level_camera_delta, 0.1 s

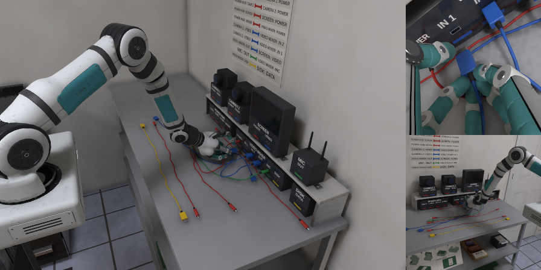R 101 714 1003, 76 58 30, -51 81 -28, 28, tips 0 -44 147, 12 -3 148, 6 8 148, -7 10 149, -12 -3 148. Base. Camera 755, 0 53 85, 100 0 0

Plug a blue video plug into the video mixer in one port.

R519503508501500499485i486504493m499498498r503497498l514504492 B500500500
